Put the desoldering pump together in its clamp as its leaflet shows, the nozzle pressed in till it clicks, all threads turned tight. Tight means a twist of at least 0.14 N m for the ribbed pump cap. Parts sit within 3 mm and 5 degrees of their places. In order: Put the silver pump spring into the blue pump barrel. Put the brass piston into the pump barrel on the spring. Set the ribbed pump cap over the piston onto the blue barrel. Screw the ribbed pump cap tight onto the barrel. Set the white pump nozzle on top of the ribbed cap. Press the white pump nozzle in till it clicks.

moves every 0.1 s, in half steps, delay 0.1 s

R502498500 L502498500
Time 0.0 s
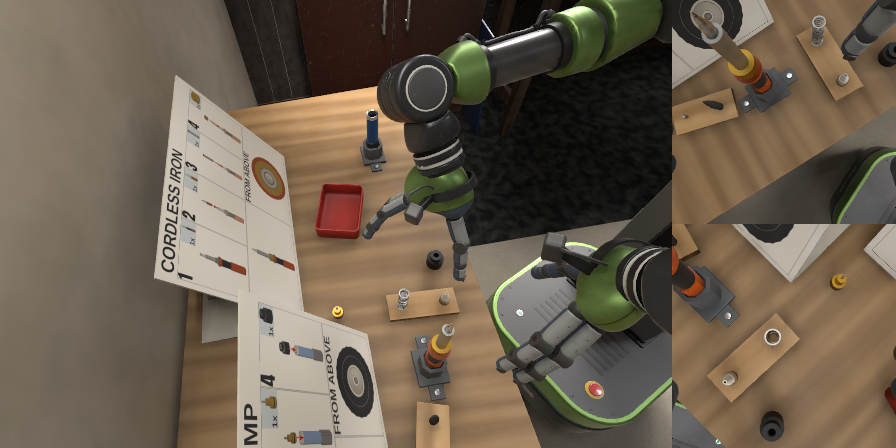C557 R519631321477594474416494553126t500425646i512574647m488574647e598568374 L550620289460592506548515587126t500575645i512426647m488426647e649566284

B498504500
B494511500
B491516500
B492513500
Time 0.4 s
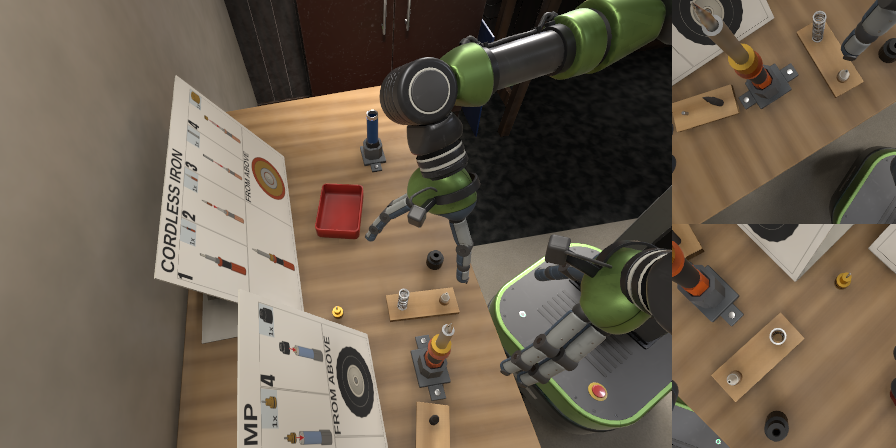C557 R521631320477594474416495553126t500425646i512574647m488574647e600568373 L552620288461592506548515587126t500575645i512426647m488426647e651566283

hold
L500500502
hold
hold
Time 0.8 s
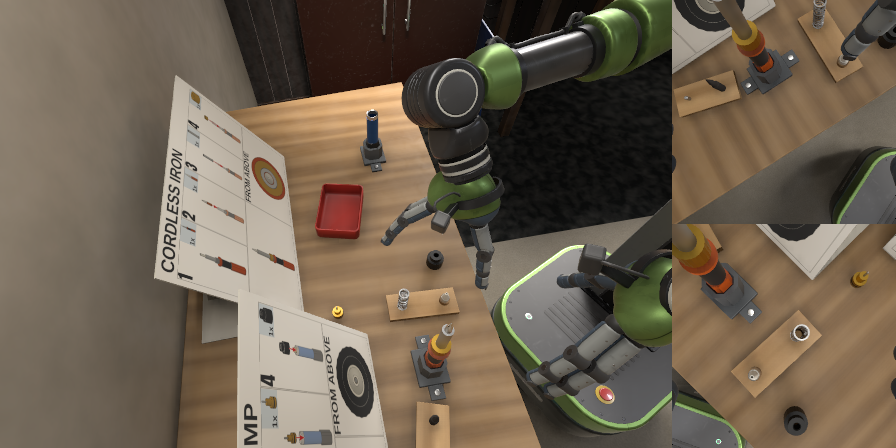C557 R526630317477594474416494553126t500425646i512574647m488574647e604568371 L557620286460591506548515587126t500575645i512426647m488426647e655566281

hold
hold
hold
hold
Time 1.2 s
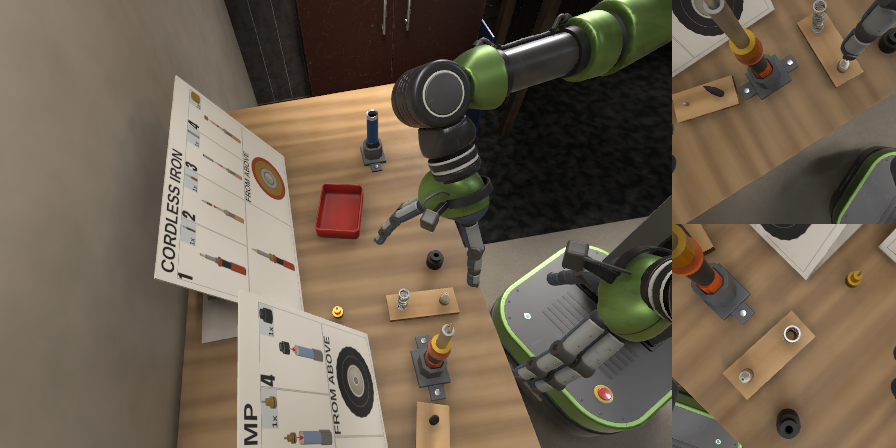C557 R524631318477594474416494553126t500425646i512574647m488574647e604568371 L555620287461592506548515587126t500575645i512426647m488426647e655566281

hold
hold
hold
hold
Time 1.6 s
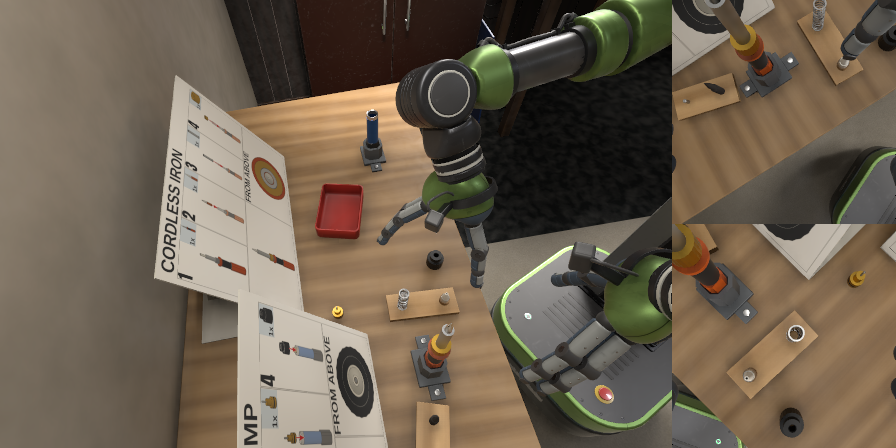C557 R525631318477594474416494553126t500425646i512574647m488574647e604568371 L556620287460592506548515587126t500575645i512426647m488426647e655566281

hold
R506494501497500507500t500504500i500496500m500496500 L510492502505498505500
R506488501492500513500t500512500i500488500m500488500 L517486506510496513500
R507482503487500524500 L526478508515492522500
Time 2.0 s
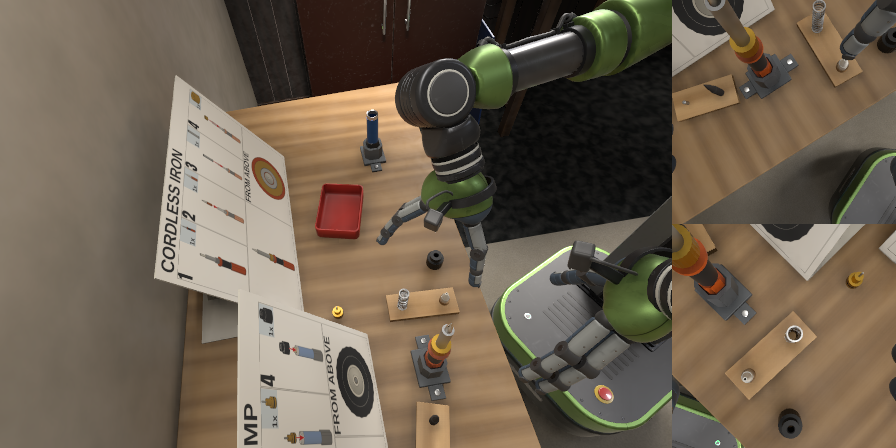C557 R525631318476593473416493553126t500428646i512571647m488571647e604568371 L556620287459591507547515587126t500575645i512426647m488426647e655566281

R507478503482500531500t500511499i500490499m500490499 L532470513520490527500
R509474505479502535500t500511499i500490499m500490499 L537466515525488533500
R509470505477502538500t500511500i500489500m500489500 L539462516525488535500
R509470505476502540500t500512500i500488500m500488500 L541462516528488536500
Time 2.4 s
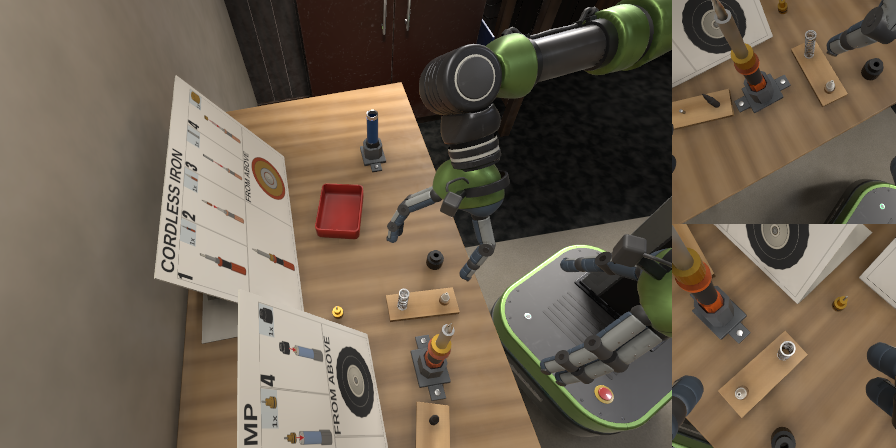C557 R525627318459584463418484555092t500445645i512554646m488554646e616570375 L561614289444581515539511591126t500575645i512426647m488426647e670570283

R507470505476500542500t500513500i500487500m500487500 L541460518528488536500
R507472505478500540500t500512500i500488500m500488500 L539462516528486536500
R507472505479502537500t500512500i500488500m500488500 L537464517525488533500
R507476505482502531500t500512500i500488500m500488500 L532472513520490527500
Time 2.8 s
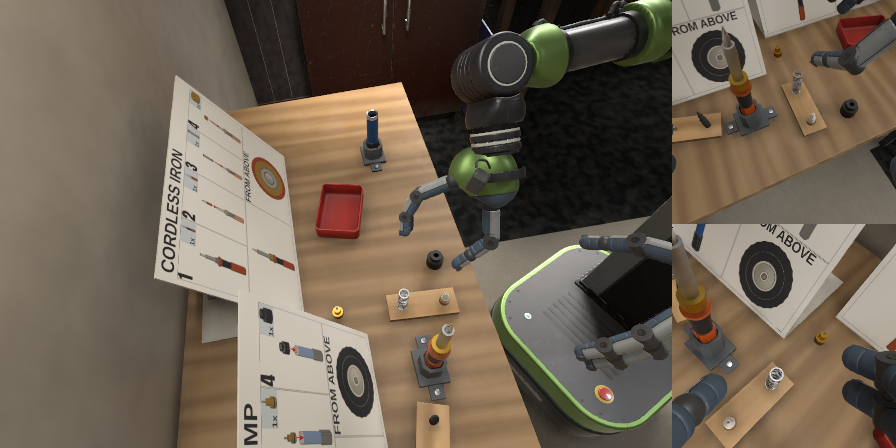C557 R525622319444570455422475557067t500458645i512542646m488542646e624571378 L566609292430568520532505595126t500575645i512426647m488426647e681571285

R507482505487502524500t500504500i500497500m500497500 L526478510515492522500
R505488503492500515500t500504500i500497500m500497500 L517486508510494515500
Rt500503500i500497500m500497500
Rt500505500i500495500m500495500
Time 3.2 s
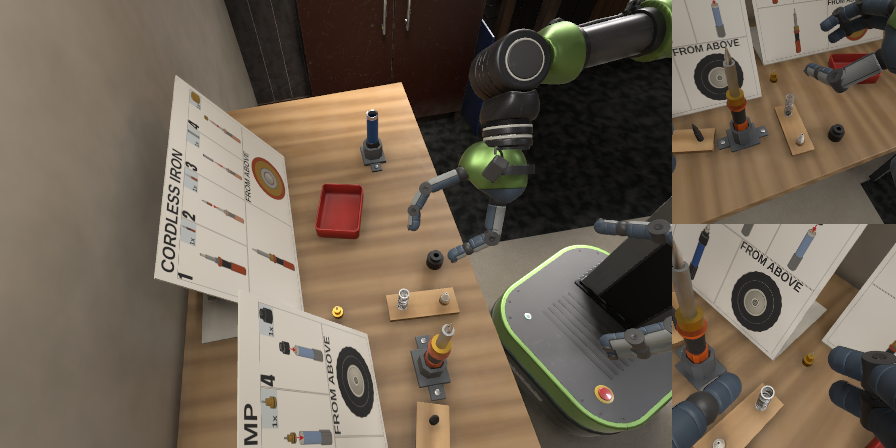C557 R526619319436559451426470560052t500466646i512535647m488535647e631571380 L569605294422558522528500596126t500575645i512426647m488426647e691571287

Ri500495500m500495500
Rt500504500i500497500m500497500
Rt500501500i500498500m500498500
hold
hold
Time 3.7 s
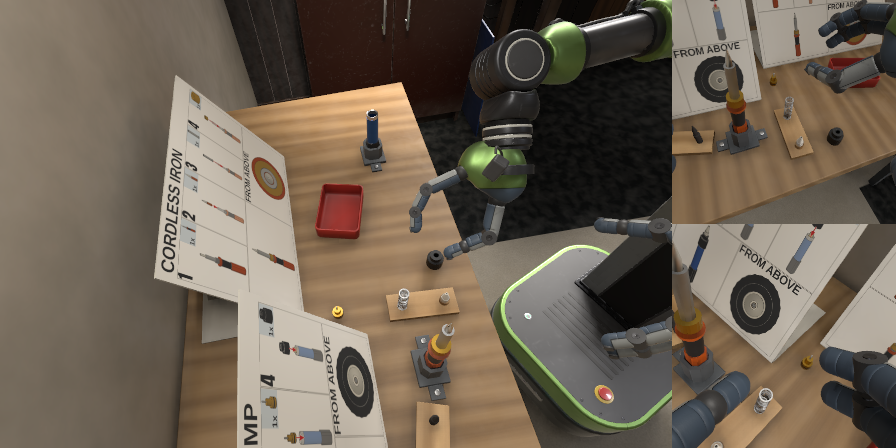C557 R526619319436558450426469560042t500471646i512530647m488530647e631571380 L569605294421557522527500596126t500575645i512426647m488426647e692571288

R504498499
L504498501
R504498499
hold
hold
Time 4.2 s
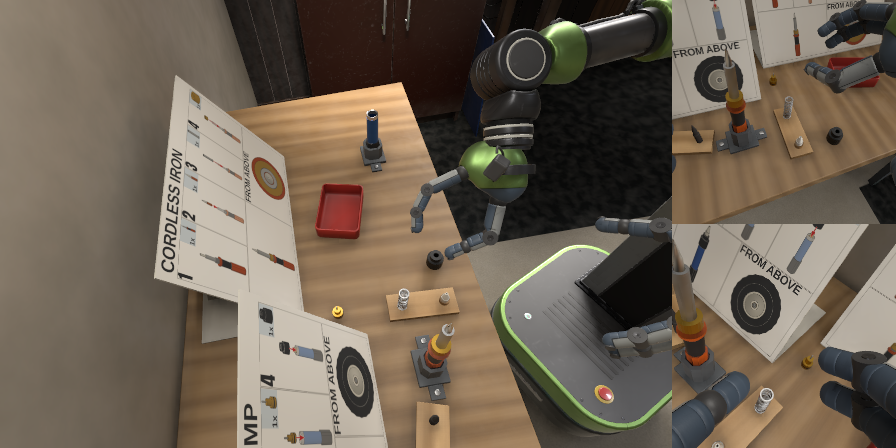C557 R526619319436558450426469560042t500470646i512529647m488529647e632571381 L569605294421557522527500596126t500575645i512426647m488426647e692571288

hold
R502502500 L502502500
R502514500e500514500 L502514500e498516500
R502530500e500532500 L502530500e498532500
R502550502e500548500 L502550500e500548500
R502564502e500554500 L502564500e500554500
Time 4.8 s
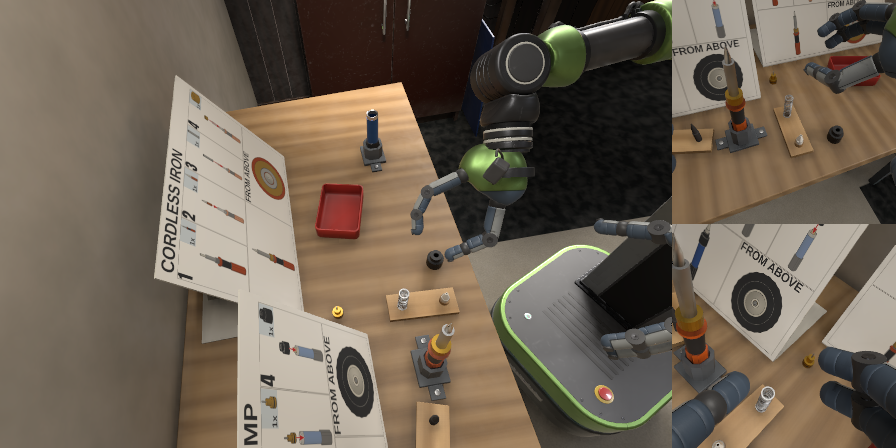C557 R526622319436558450426469560042t500470646i512529647m488529647e632575381 L570608294421557522527500596126t500575645i512426647m488426647e692575288

R502564502e500556500 L502564500e500556500
R502560500e500556500 L502562502e500556500
R502554500e500556500 L502554502e500556500
R502552500e500556500 L502554502e500556500
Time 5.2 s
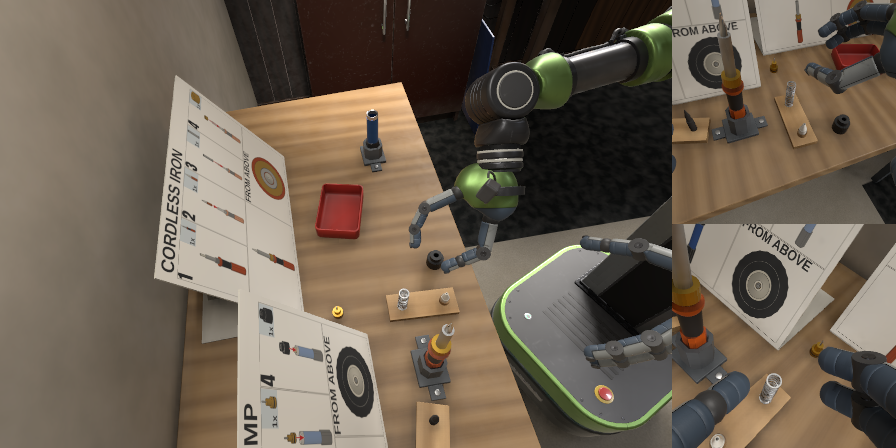C557 R526632319436558450426469560042t500470646i512529647m488529647e632584380 L569618294421557522527500596126t500575645i512426647m488426647e692584288

R502552500e500556500 L502552500e500556500
R502554500e500556500 L502554500e498556500
R502548500e500556500 L502546500e500556500
R502534502e502548500 L502534502e500548500
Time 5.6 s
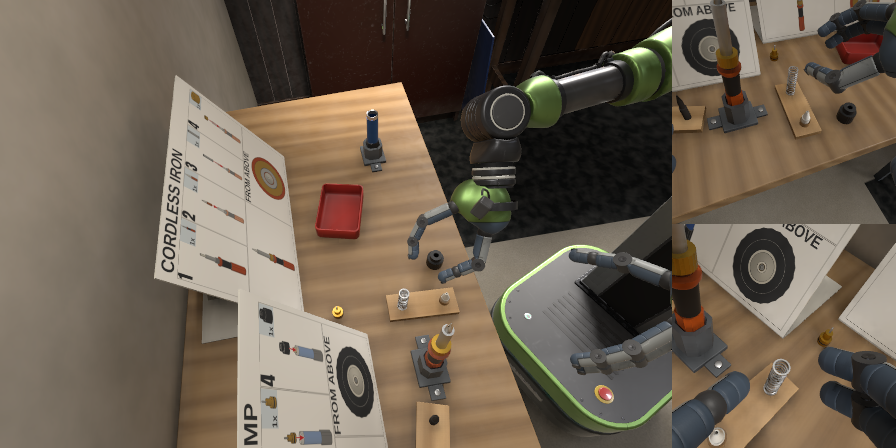C557 R526640319436558450426469560042t500470646i512529647m488529647e632590380 L570626294421557522527500596126t500575645i512426647m488426647e692590288

hold
L502506502
hold
R502500500
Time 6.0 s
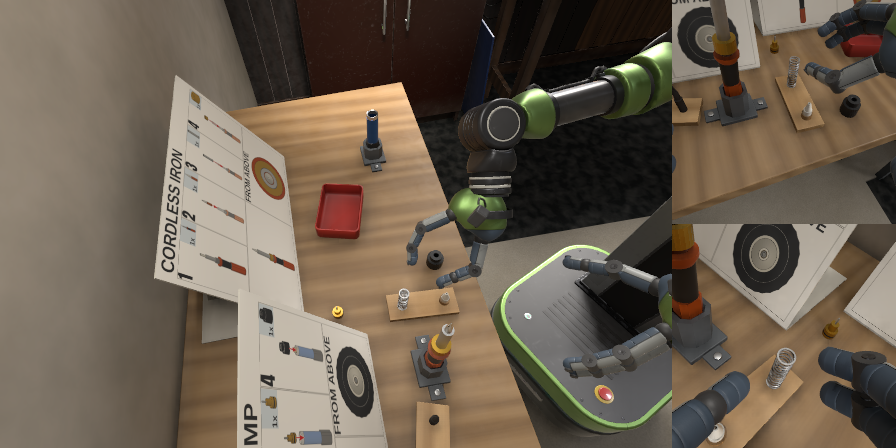C557 R526644319436558450426469560042t500470646i512529647m488529647e632596381 L570630294421557522527500596126t500575645i512426647m488426647e692596288

hold
hold
R489514494t500502500i500499500m500499500
R478528485t500505499i500496499m500496499
R464540475t500501500i500499500m500499500
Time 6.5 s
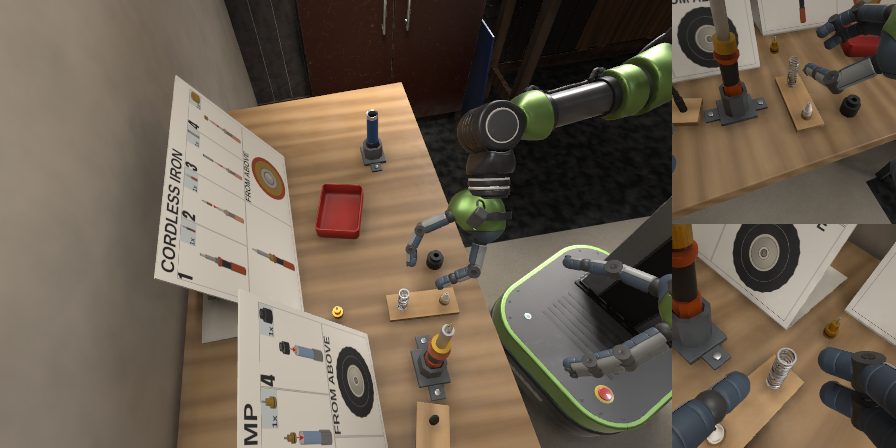C557 R525646318436558450426469560039t500472645i512528646m488528646e630596380 L570630294421557522527500596126t500575645i512426647m488426647e692596288

R457544472t500504499i500496499m500496499
R459542472t500501500i500499500m500499500
R466536475t500504499i500497500m500497500
R477522483t500498501i500500501m500500501
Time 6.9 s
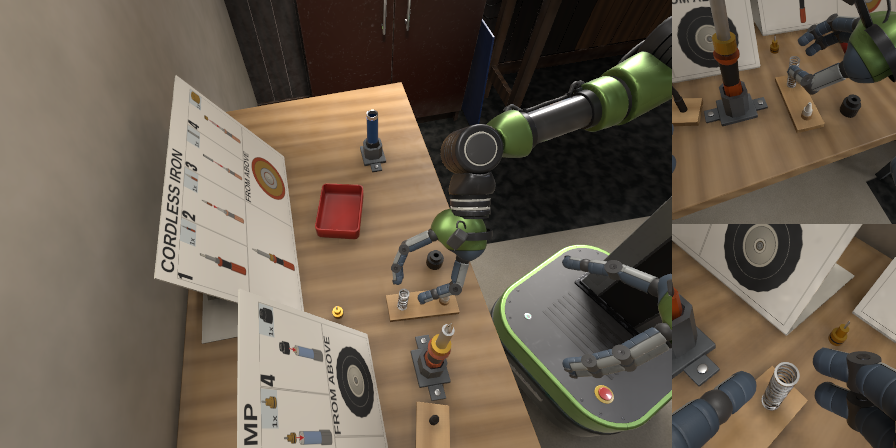C557 R519652314436558450426469560034t500474645i512526646m488526646e624596378 L569630294421557522527500596126t500575645i512426647m488426647e692596288

R488510490t500498501
hold
Rt500499500
hold
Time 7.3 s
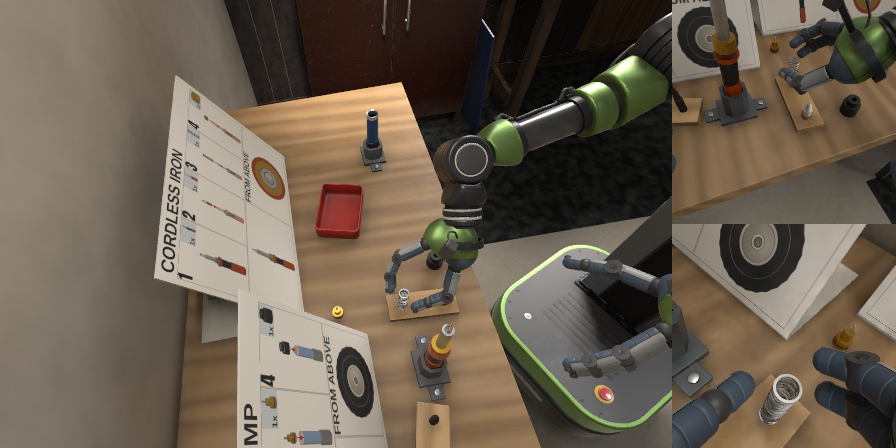C557 R517654312436558450426469560036t500473646i512526647m488526647e619596377 L570630294421557522527500596126t500575645i512426647m488426647e692596288

hold
Rt500503502m500497501
Rt500507499m500493498
Rt500507499
Rt500509498m500493498
Rt500507499m500493498
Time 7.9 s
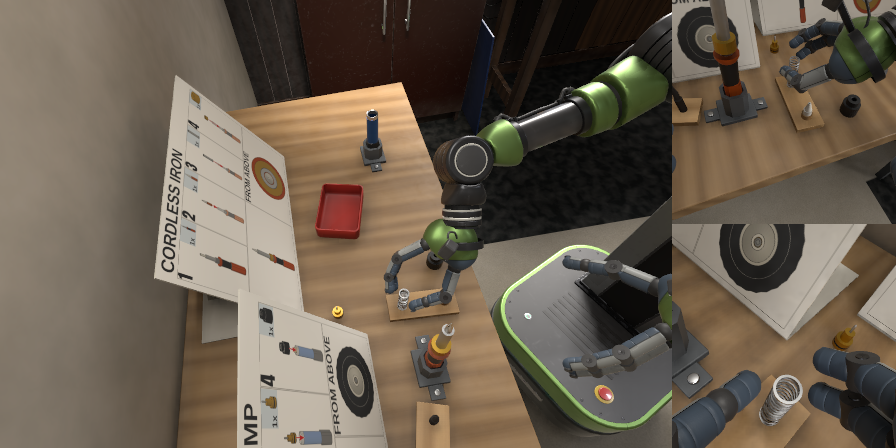C557 R517655312436558450426469560028t500478645i512526647m488521646e619596377 L569630294421557522527500596126t500575645i512426647m488426647e692596288

Rt500507499m500493498
Rt500507499m500494498
Rt500507499m500494498
Rt500507498m500494498
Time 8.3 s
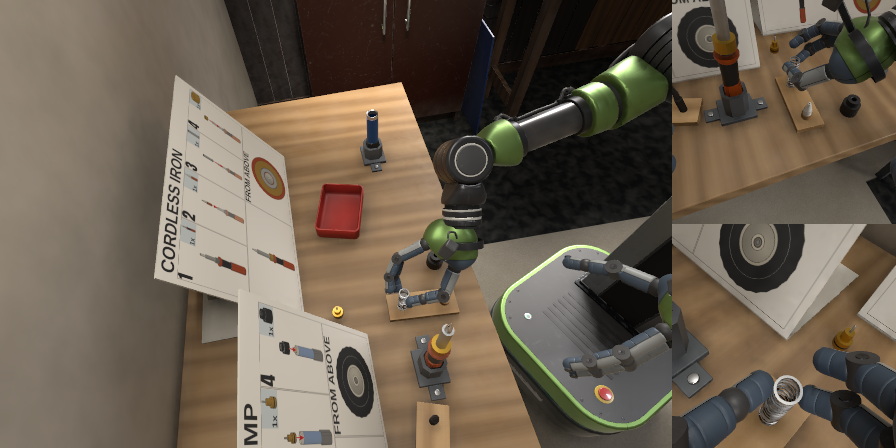C557 R517654312436558450426469560018t500486645i512526647m488515644e619596377 L569630294421557522527500596126t500575645i512426647m488426647e692596288

hold
Rt500505498m500493498
Rm500493497
hold
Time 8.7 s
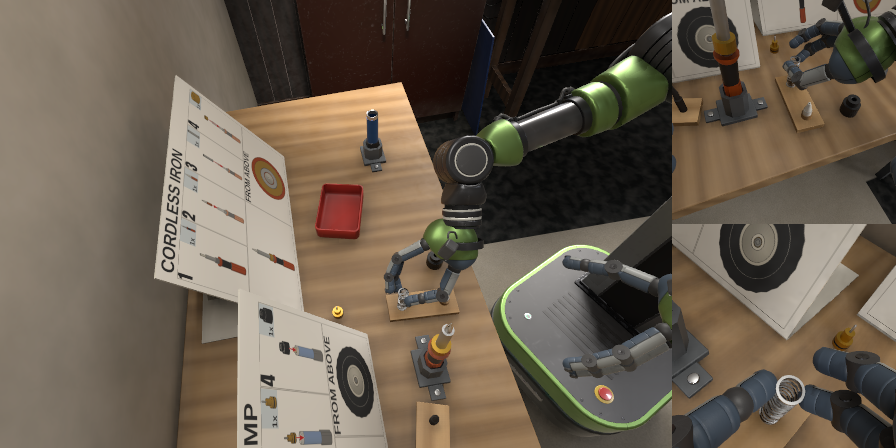C557 R517655312436558450426469560016t500487645i512526647m488515644e619596377 L569630294421557522527500596126t500575645i512426647m488426647e692596288

hold
R502476502
R503454504
R500438516500504500500
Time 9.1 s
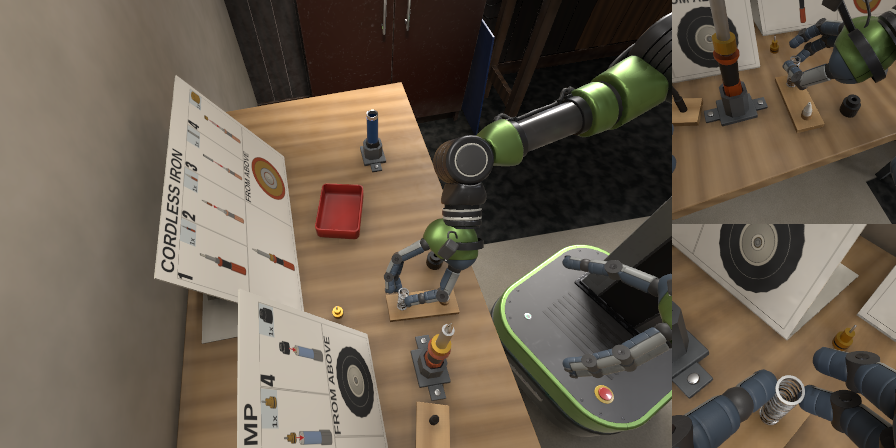C557 R517654312436558450426469560016t500487645i512526647m488515644e620596377 L569630294421557522527500596126t500575645i512426647m488426647e692596288

R497432535500508500500
R494438568500516500500
R489448601500524500500
R486454623500530500500
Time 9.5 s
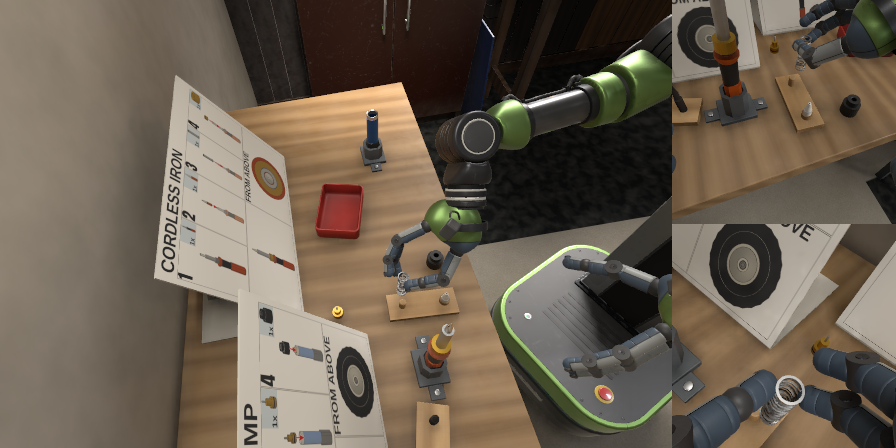C557 R516643319433559454429470564016t500487645i512526647m488515644e624596379 L570630294421557522527500596126t500575645i512426647m488426647e692596288

R484458636500532500500
R484460640500532500500
R485460642500534500500
R485460642500534500500
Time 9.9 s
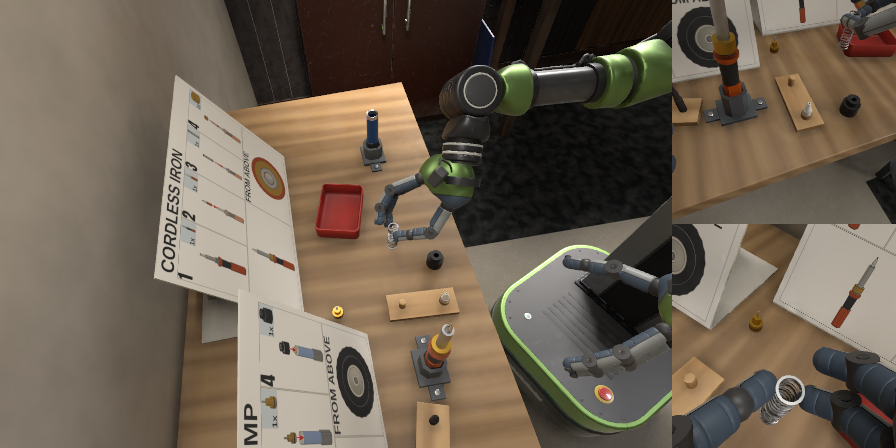C557 R513637340427559465441470575016t500487645i512526647m488515644e630596379 L570630294421557522527500596126t500575645i512426647m488426647e692596288

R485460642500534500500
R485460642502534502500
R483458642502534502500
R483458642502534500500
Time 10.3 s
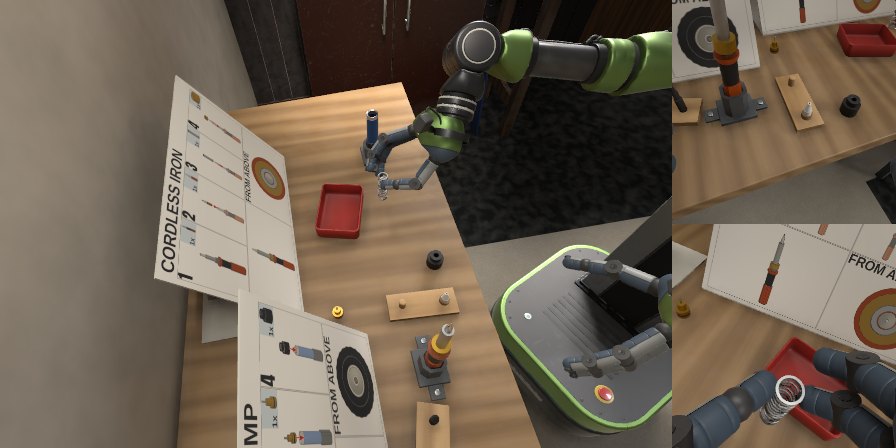C557 R509630363422559479455470584016t500487645i512526647m488515644e631596379 L569630294421557522527500596126t500575645i512426647m488426647e692596288

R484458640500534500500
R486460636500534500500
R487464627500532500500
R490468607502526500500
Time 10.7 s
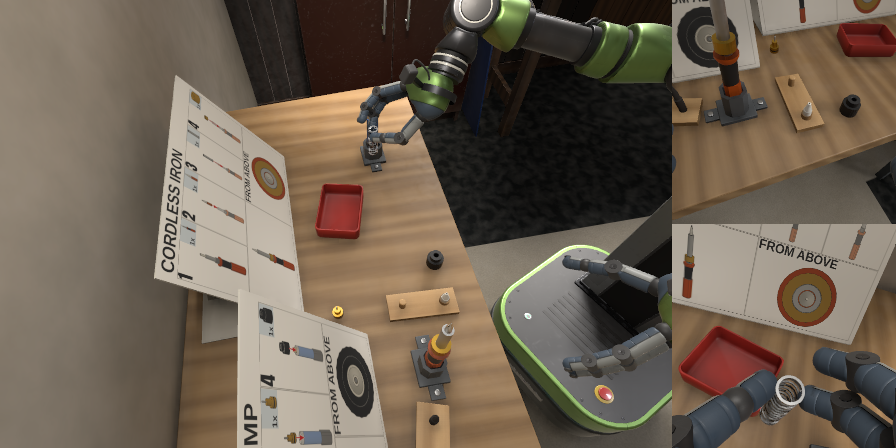C557 R506624386419559494471470591016t500487645i512526647m488515644e627597379 L569630294421557522527500596126t500575645i512426647m488426647e692596288

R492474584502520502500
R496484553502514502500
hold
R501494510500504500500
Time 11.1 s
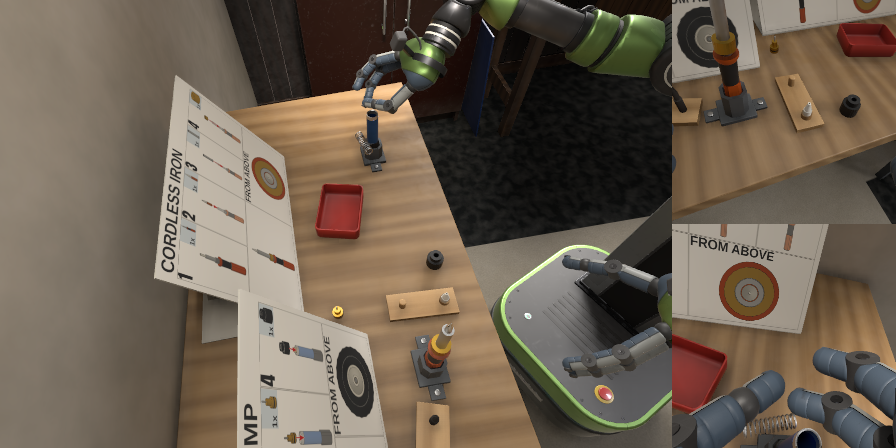C557 R505621398419558502481469593008t500492643i512526647m488509641e625596380 L569630294421557522527500596126t500575645i512426647m488426647e692596288

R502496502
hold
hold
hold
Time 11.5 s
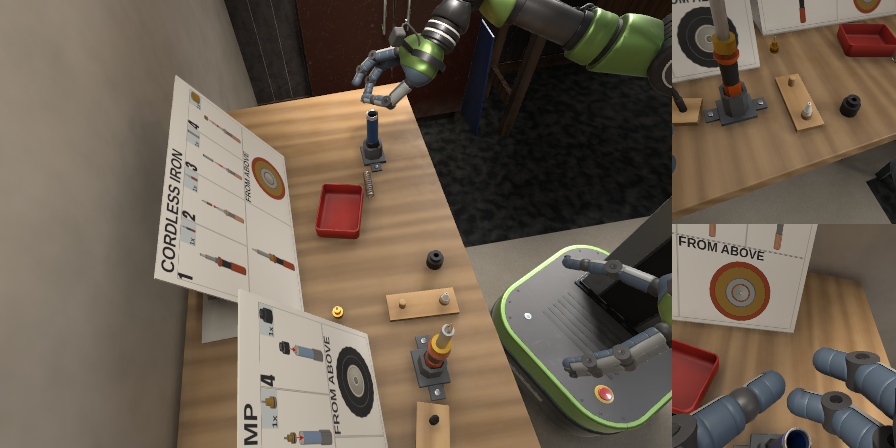C557 R504620399419559504482470594008t500492643i512526647m488508641e625596380 L569630294421557522527500596126t500575645i512426647m488426647e692596288

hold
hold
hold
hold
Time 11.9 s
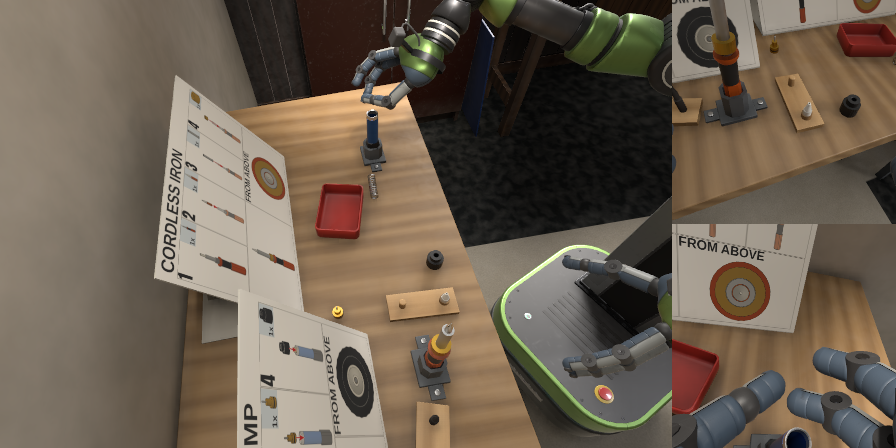C557 R504620399419559504482470594008t500492643i512526647m488508641e625596380 L569630294421557522527500596126t500575645i512426647m488426647e692596288

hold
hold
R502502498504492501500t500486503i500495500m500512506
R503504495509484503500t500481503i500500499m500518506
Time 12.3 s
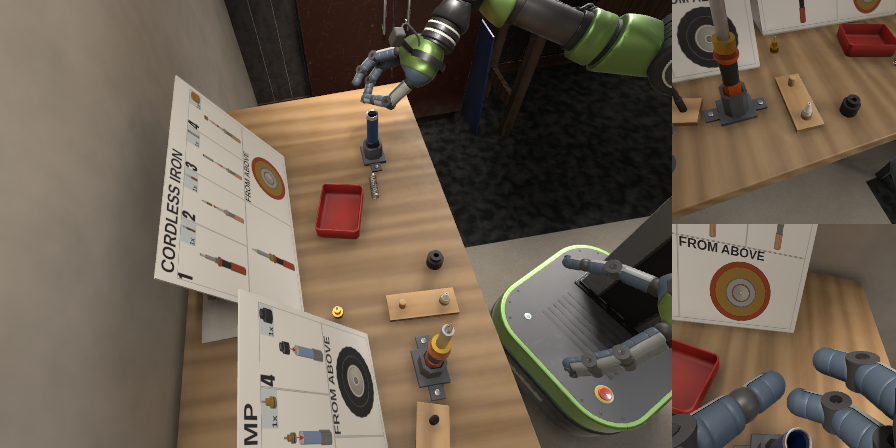C557 R504620399419559504482470594008t500492643i512526647m488508641e625596380 L569630294421557522527500596126t500575645i512426647m488426647e692596288

R503508493515474506500i500501500m500516504
R505512491519466507500
R504514489521462507500t500497500m500503500
R506516487523458507500
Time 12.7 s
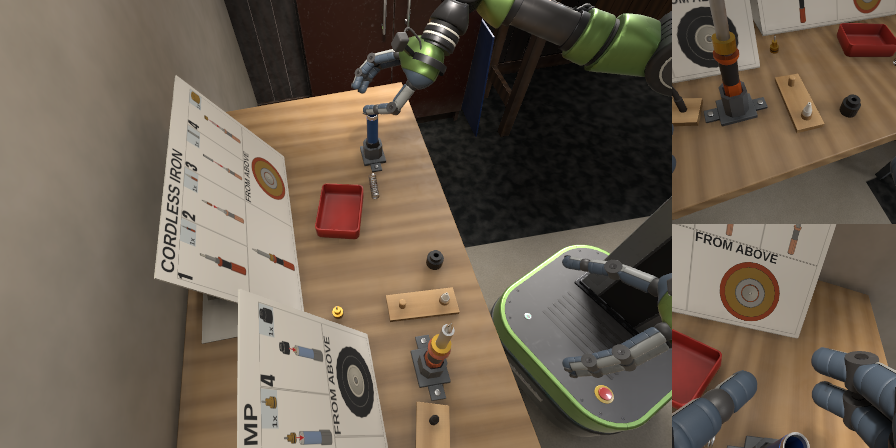C557 R504622398417556498472463589034t500474646i512525647m488525647e624596381 L569630294421557522527500596126t500575645i512426647m488426647e692596288

R506516487526456508500
R504516487526456508500
R504514487526456508500
R504514487523456507500
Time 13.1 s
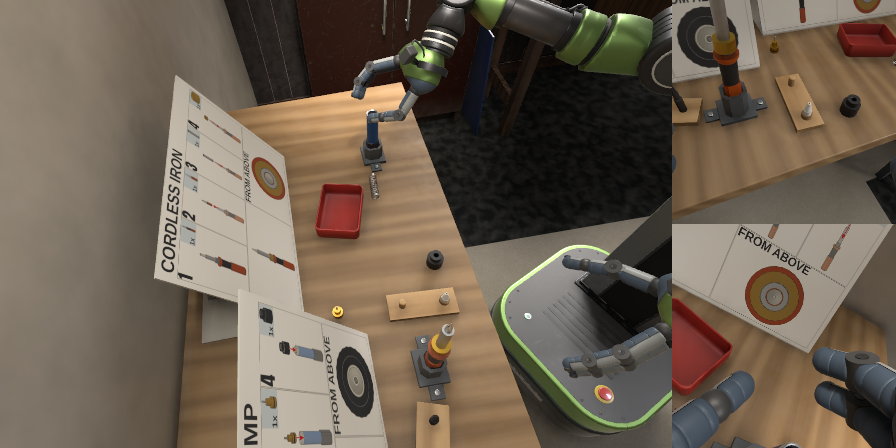C557 R505624396417554486455450574035t500473646i512526647m488526647e622596382 L569630294421557522527500596126t500575645i512426647m488426647e692596288

R506514487523456507500
R504514487524456509500
R504516487526456508500
R504516487526454508500
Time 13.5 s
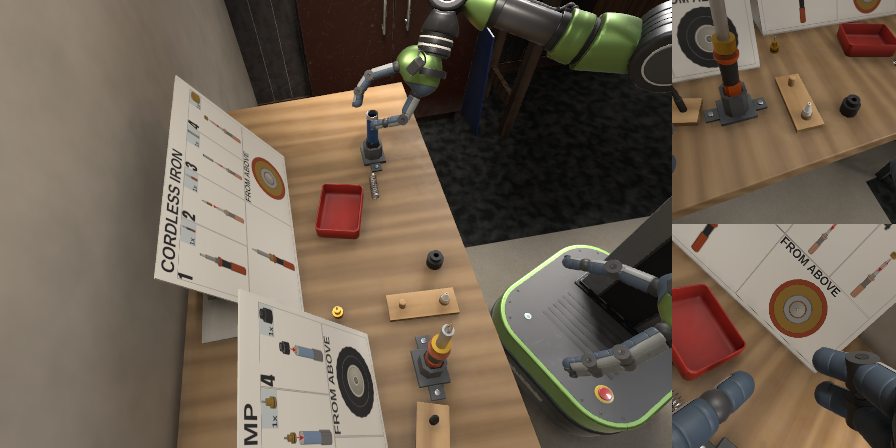C557 R505627394420553473442439554035t500473646i512526647m488526647e618596383 L569630294421557522527500596126t500575645i512426647m488426647e692596288

R504516487525454506500
R504514487523454507500
R504514485523456507500
R504514487524456509500
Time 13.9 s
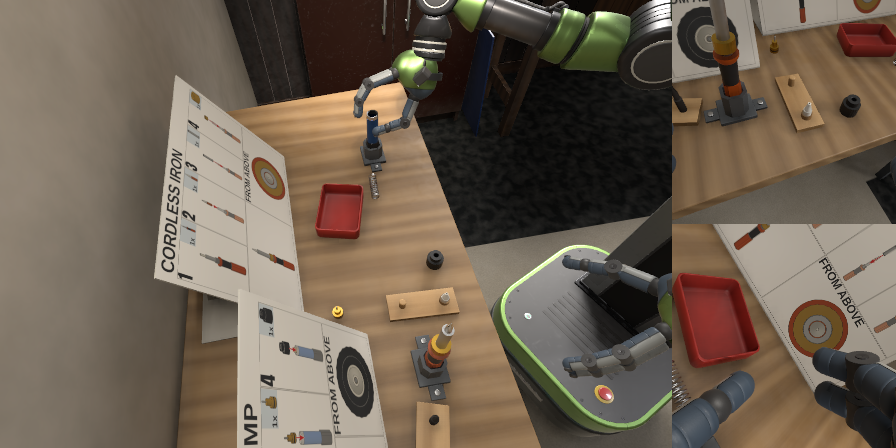C557 R506630391427554459434430527035t500473646i512526647m488526647e614595385 L569630294421557522527500596126t500575645i512426647m488426647e692596288

R504514487524456509500
R504514487524456509500
R502514488525456506500
R502514486525454506500
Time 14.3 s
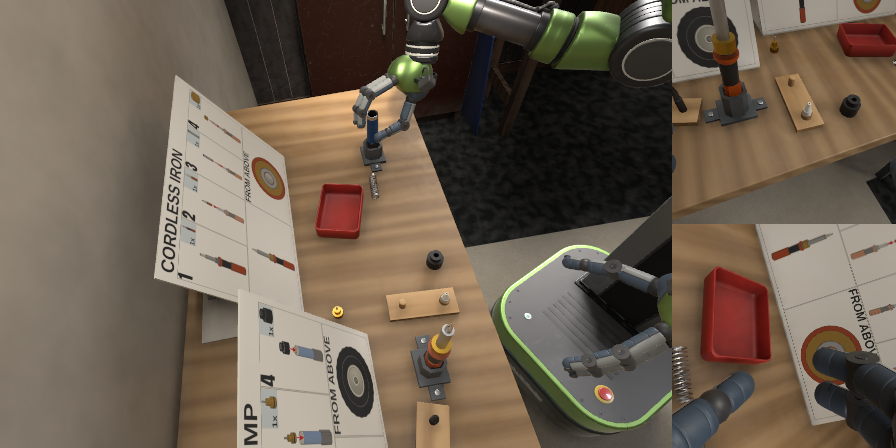C557 R506632389434556450433425504035t500473646i512526647m488526647e611595386 L569630294421557522527500596126t500575645i512426647m488426647e692596288

R502514486525454506500
R504514487523454507500
R504514487523456507500
R504512487524456509500
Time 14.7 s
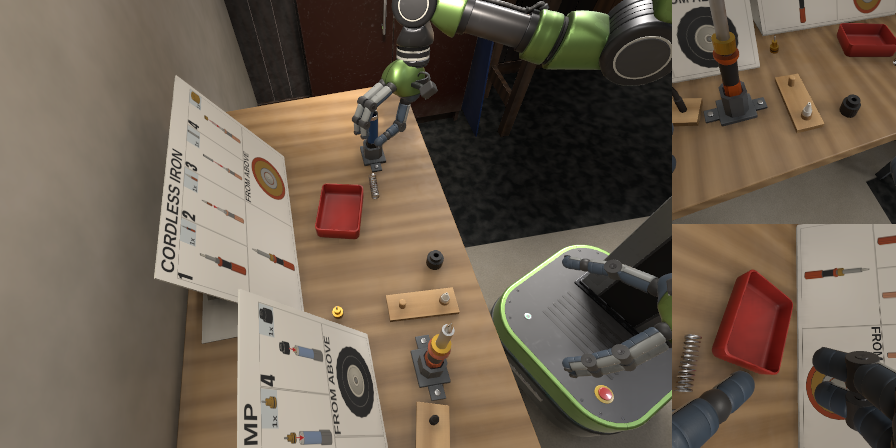C557 R506635387445561443439424478035t500473646i512526647m488526647e607594386 L569630294421557522527500596126t500575645i512426647m488426647e692596288

R502512488524456509500
R502512486523454507500
R502514486523454507500
R502512488523458507500
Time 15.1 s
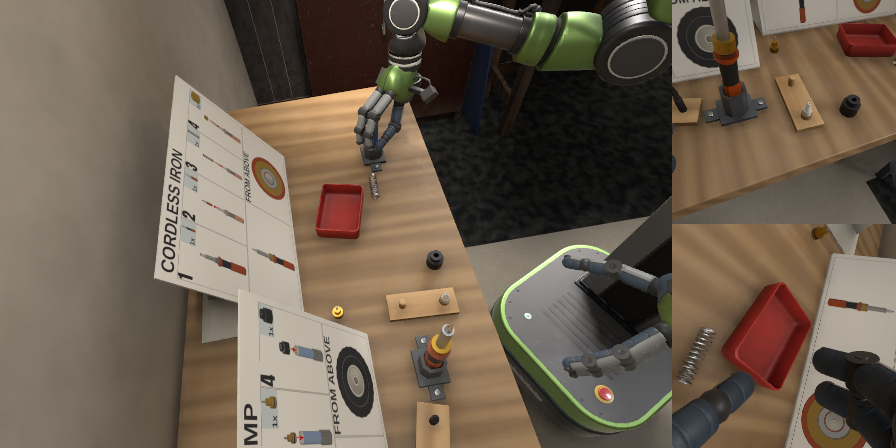C557 R507638385457567439450426454035t500473646i512526647m488526647e605593386 L569630294421557522527500596126t500575645i512426647m488426647e692596288

R503510491517470506500
hold
R502500498504492501500
hold
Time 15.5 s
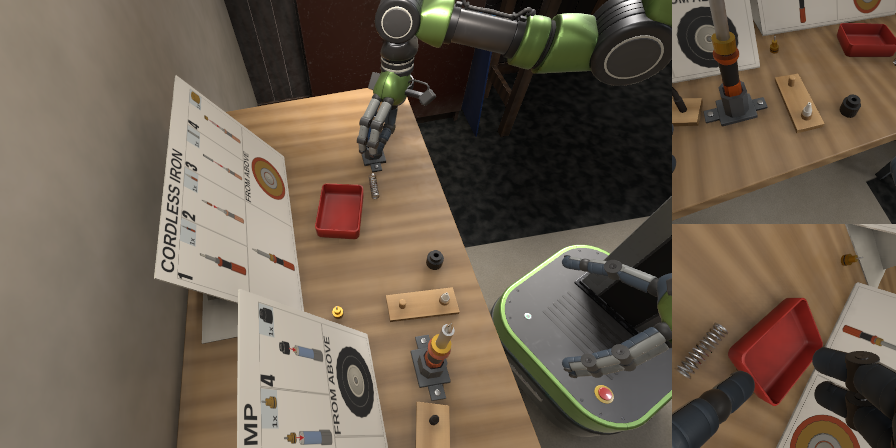C557 R507640383467572439463430439035t500473646i512526647m488526647e603593386 L569630294421557522527500596126t500575645i512426647m488426647e692596288

hold
hold
R503502495507486503500
R505506491513472504500
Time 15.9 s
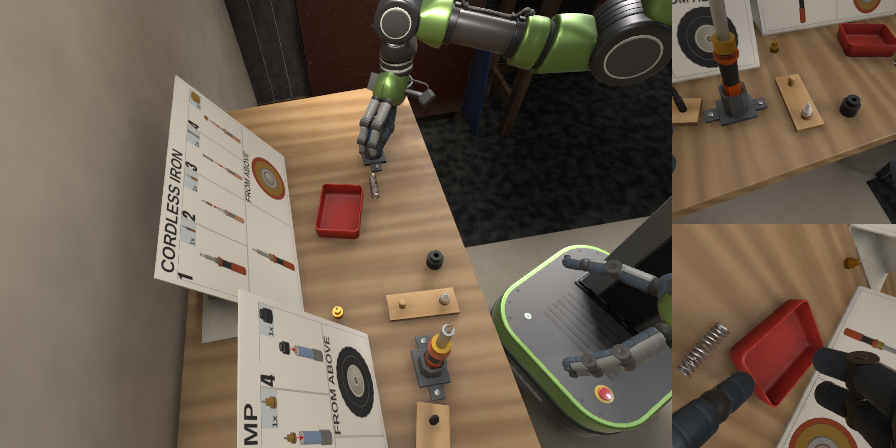C557 R507640383468572439464431438035t500473646i512526647m488526647e602593386 L569630294421557522527500596126t500575645i512426647m488426647e692596288

R504510489519462505500
R502512490523458507500
R502514490523456507500
R502514490523454507500
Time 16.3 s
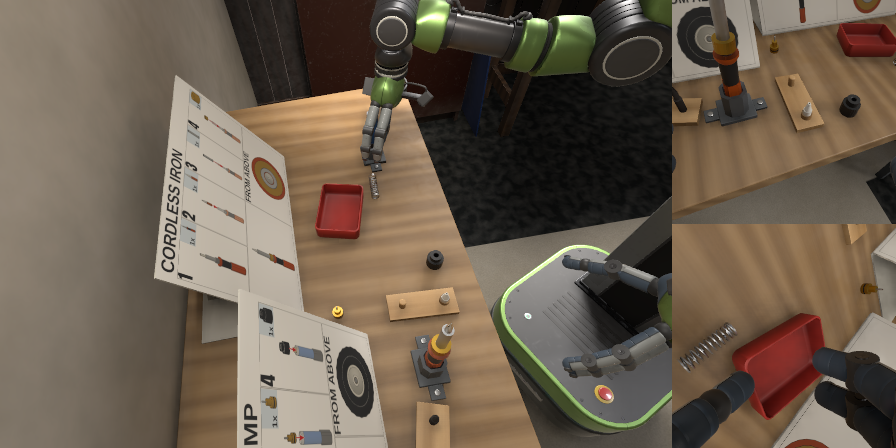C557 R507642382477577441480437425035t500473646i512526647m488526647e601593385 L569630294421557522527500596126t500575645i512426647m488426647e692596288

R501514492523454507500
R501514492523454507500
R501512496523454507500
R501512496523454507500
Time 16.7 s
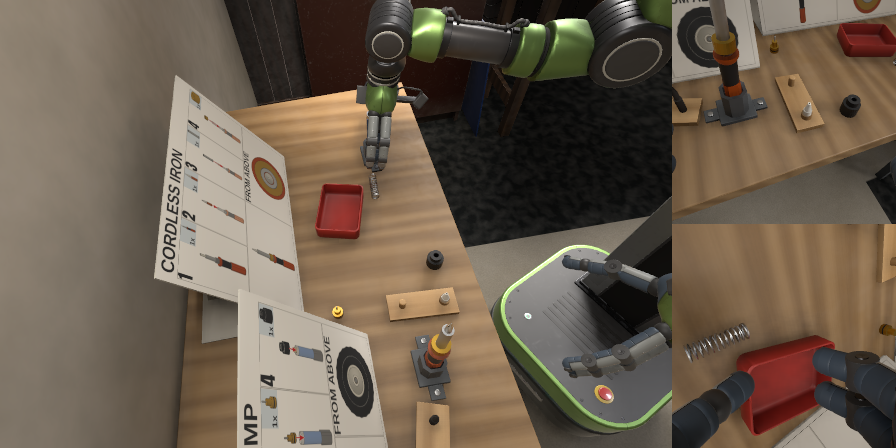C557 R508645381489584447502446416035t500473646i512526647m488526647e600592383 L569630294421557522527500596126t500575645i512426647m488426647e692596288

R500514498523454507500
R500514498523454507500
R500514500521454507500
R500514500521454507500
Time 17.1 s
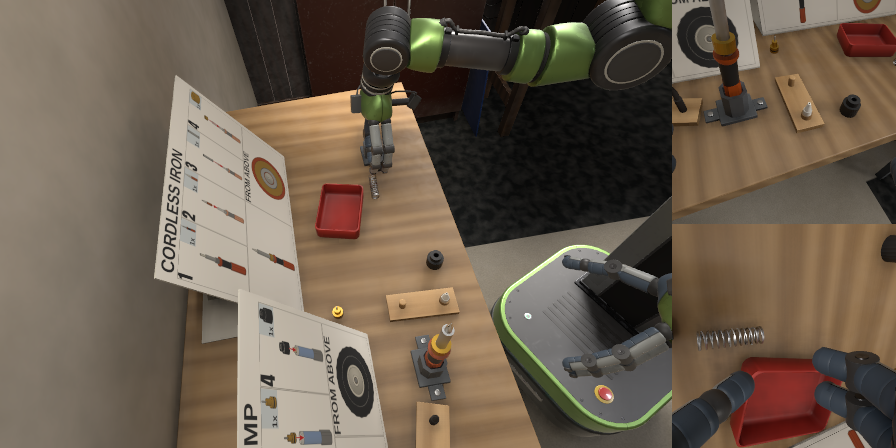C557 R508647381499590456526458413035t500473646i512526647m488526647e599592382 L569630294421557522527500596126t500575645i512426647m488426647e692596288

R500514502523454505500
R500514502523454505500
R500514502523454505500
R501514504521454507500
